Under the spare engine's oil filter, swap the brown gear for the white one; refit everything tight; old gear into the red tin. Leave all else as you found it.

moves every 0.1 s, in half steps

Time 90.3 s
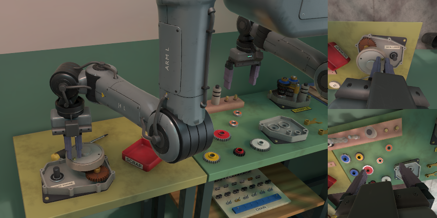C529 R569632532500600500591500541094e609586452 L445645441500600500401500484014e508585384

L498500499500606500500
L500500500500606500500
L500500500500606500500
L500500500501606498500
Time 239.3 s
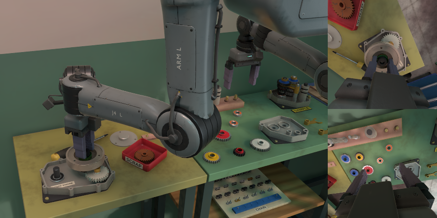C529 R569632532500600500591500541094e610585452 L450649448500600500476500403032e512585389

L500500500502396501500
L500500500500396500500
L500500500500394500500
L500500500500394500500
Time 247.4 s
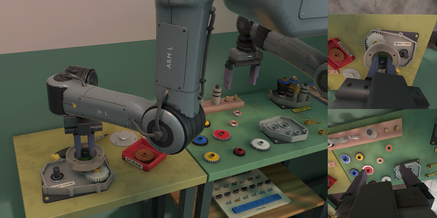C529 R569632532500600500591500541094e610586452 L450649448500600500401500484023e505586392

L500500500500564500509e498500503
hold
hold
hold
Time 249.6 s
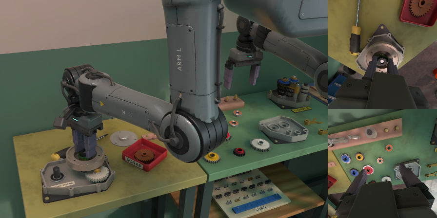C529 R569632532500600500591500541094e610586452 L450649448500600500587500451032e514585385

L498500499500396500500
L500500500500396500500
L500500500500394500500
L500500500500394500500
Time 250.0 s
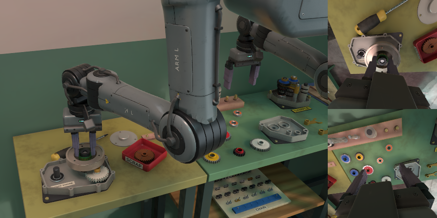C529 R569632532500600500591500541094e610586452 L450649448500600500598500519032e513585384

L499500502500396500500
L500500500500396500500
L500500500500396500500
L500500500500396500500
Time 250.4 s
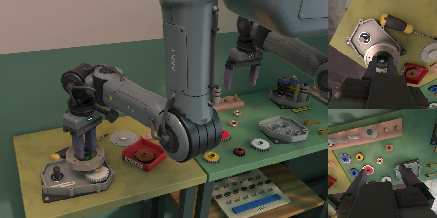C529 R569632532500600500591500541094e610586452 L450648448500600500546500589032e512585385

L500500500500396500500e480504515
L500500500500396500500
L499500502500394500500
L500500497498394499500
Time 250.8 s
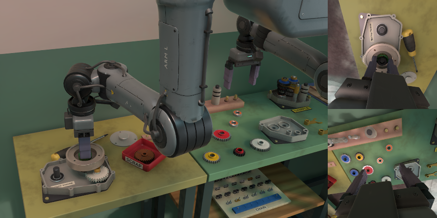C529 R569632532500600500591500541094e610586452 L450649448500600501477499597032e508586389

L500500500498396499500
L500500500500396500500e493500510
L500500500500396500500e503500502
L501500498500396500500e501500498
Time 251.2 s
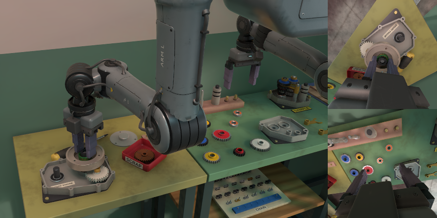C529 R569632532500600500591500541094e610586452 L450649448500600500410500543032e506586391

L498500499500394500500e500500500
L499500502500394500500e500500500
L500500500500396500500e500500500
L500500500500396500500e501500498
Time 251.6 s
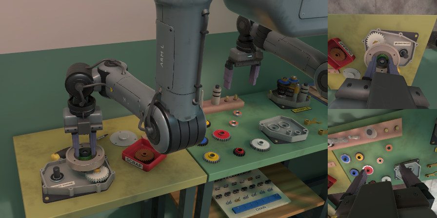C529 R569632532500600500591500541094e610585452 L450649448500600500403500475032e506586391

L500500500500394500500e500500500
L500500500500394500500e500500500
L500500500500394500500e498500503
L500500500500398500500e495502507
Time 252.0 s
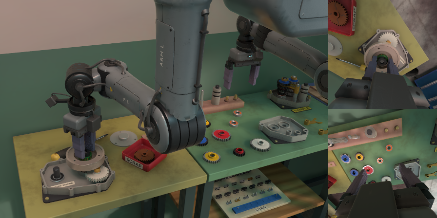C529 R569632532500600500591500541094e610585452 L450649448500600500460500408032e506586391

L500500500500416500500
L500502500500438500468
L500502500500466500500
hold
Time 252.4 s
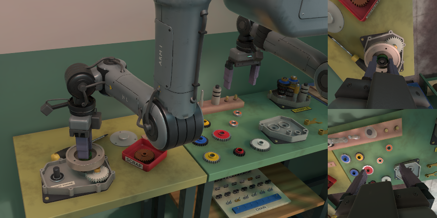C529 R569632532500600500591500541094e610586452 L450649448500600500498500400032e505586394

hold
hold
hold
hold
hold
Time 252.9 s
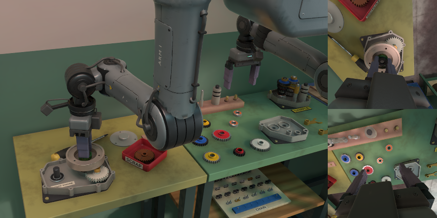C529 R569632532500600500591500541094e610586452 L450649448500600500498500400023e505586394

L500500500500546500500
L500500500500592500500
L500500500500608500500
L500500500500610500500
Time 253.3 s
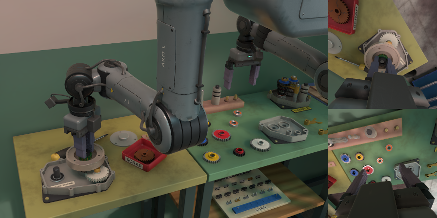C529 R569632532500600500591500541094e610586452 L450649448500600500446500416023e507586390

L500500500500610500500
L500500500500610500500
L500500500500610500500
L500500500500610500500
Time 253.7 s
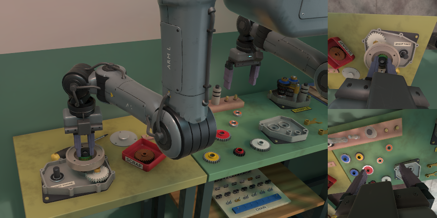C529 R569632532500600500591500541094e610586452 L450649448500600500401500483023e510585387

L500500500500608500500
L500500500500608500500
L500500500500608500500
L500500500500608500500
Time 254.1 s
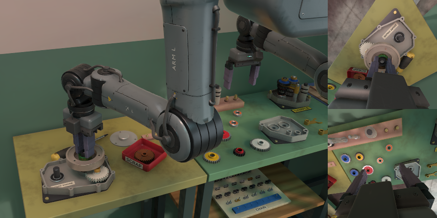C529 R569632532500600500591500541094e610586452 L450649448500600500421500561023e512585385

L500500500500608500500
L500500500500608500500
L500500500500608500500
L500500500500608500500
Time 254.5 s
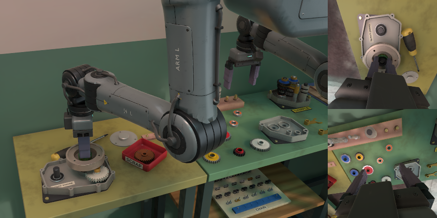C529 R569632532500600500591500541094e610586452 L450649448500600500491500600023e514584384

L500500500500608500500
L500500500500608500500
L500500500500608500500
L501500498500608500500e492502514
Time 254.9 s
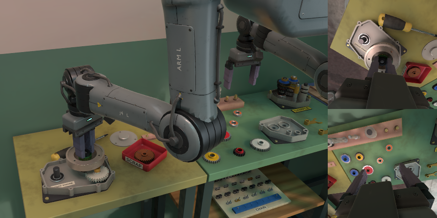C529 R569632532500600500591500541094e610586452 L450649449500600500567500574023e513585386

L501500498500608500500
L501500498500608500500
L500500500500608500500
L500500500500608500500
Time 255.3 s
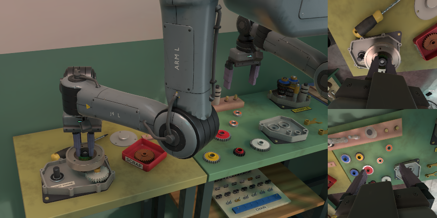C529 R569632532500600500591500541094e610586452 L450649449500600500600500500023e511585389

L500500500500608500500
L501500498500608500500
L500500500500608500500
L500500500500608500500e492500504
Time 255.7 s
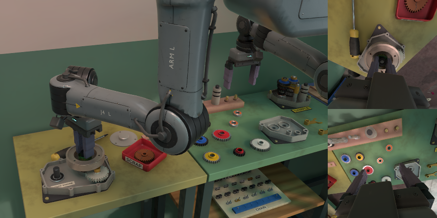C529 R569632532500600500591500541094e610586452 L450649449500600500568500426023e507586392

L500500500500608500500e502500497
L500500500500608500500e502500501
L500500500500608500500e500502500
L500500500500608500500e501500498
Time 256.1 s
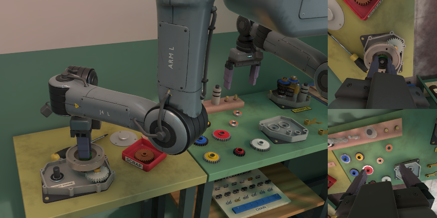C529 R569632532500600500591500541094e610586452 L450649448500600500503500400023e507586392

L500500500500608500500e502500497
L500500500500610500500e500500500
L500500500500610500500e496500502
L500500500500608500500e495500504
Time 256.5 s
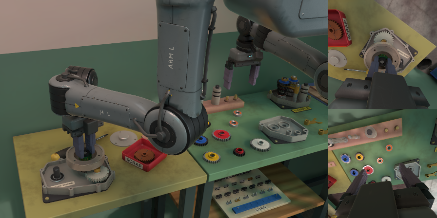C529 R569632532500600500591500541094e610586452 L450649448500600500421500438023e506586392

L500500500500608500500e493500503
L500500500500600500510
L500500500500562500509e493500503
L500500500500522500500
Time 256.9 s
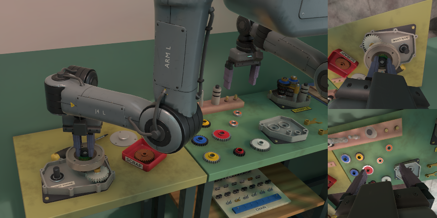C529 R569632532500600500591500541094e610585452 L450649448500600500400500501023e505586393

hold
hold
hold
hold
hold
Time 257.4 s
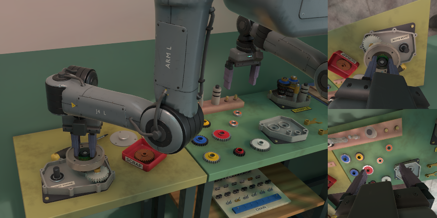C529 R569632532500600500591500541094e610585452 L450649448500600500400500503032e505586392

L500496500500454500500
L500494500500408500500
L503496500500392500500
L500498500500394500500
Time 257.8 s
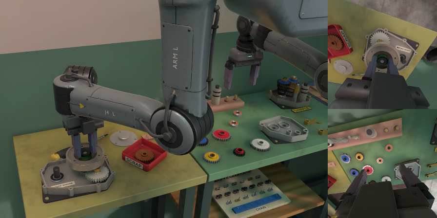C529 R569632532500600500591500541094e610585452 L450649448500600500414500450032e509586392

L500500500502396501500
L500500500502396501500
L500500500500396500500
L499500502500394500500
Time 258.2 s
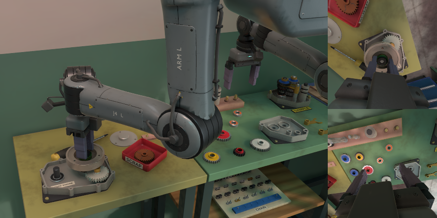C529 R569632532500600500591500541094e610585452 L450649448500600500486501401032e513585388

L499500502500396500500
L501500498500396500500
L501500498500396500500
L500500500500396500500
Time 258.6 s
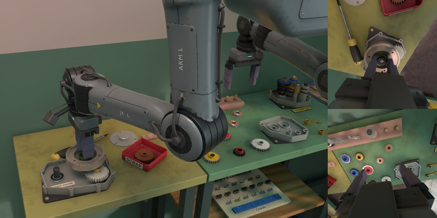C529 R569632532500600500591500541094e610585452 L450649448500600501561500421032e514584386

L499500502500396500500
L500500500498396499500
L500500500498394499500
L498500499500394500500
